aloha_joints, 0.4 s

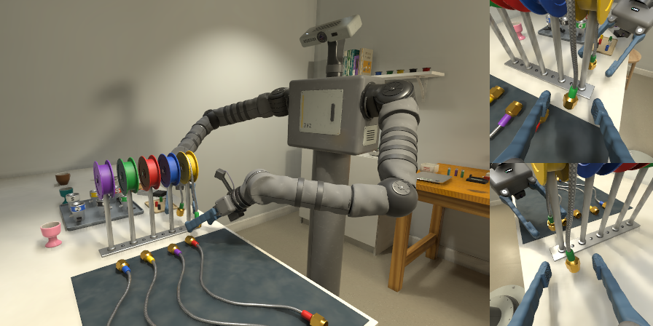R joints 62 65 -90 96 -57 30 -85, 567 -238 43, 40 71 -58, 90 -41 12, 80. L joints 45 23 -62 91 -128 50 -42, 581 -92 45, 30 -76 -58, -95 -28 -13, 80. Camera 1012 597 407, -65 -73 -21, -75 67 0
[0.787, 0.397, -1.084, 1.580, -2.235, 0.870, -0.730, 0.64, 1.080, 1.137, -1.563, 1.681, -1.001, 0.523, -1.483, 0.64]

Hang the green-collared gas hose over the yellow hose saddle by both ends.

[0.797, 0.542, -1.048, 1.768, -2.221, 0.936, -0.681, 0.76, 1.108, 1.288, -1.529, 1.772, -0.992, 0.620, -1.522, 0.77]
